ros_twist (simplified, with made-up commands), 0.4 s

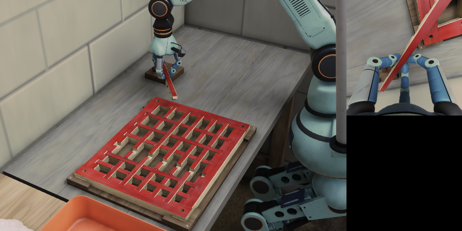R 482 61 92, -2 -1 -100, 87 50 -3, 15, tips 0 -18 147, 11 9 145, -11 9 145. Base. Camera 24 1354 889, 26 -78 -58, -95 -31 0

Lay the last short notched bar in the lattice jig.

twist: {linear: {x: -0.068, y: 0.233, z: -0.001}, angular: {x: -0.03, y: 0.02, z: 0.56}}
gripper: {position: 0.000}
thumb: {thumb_x: 0.000, thumb_y: 0.000, thumb_z: 0.000}
index: {index_x: 0.000, index_y: 0.000, index_z: 0.000}
middle: {middle_x: 0.000, middle_y: 0.000, middle_z: 0.000}
cmd_vel: {linear: {x: 0.000, y: 0.000}, angular: {z: 0.000}}
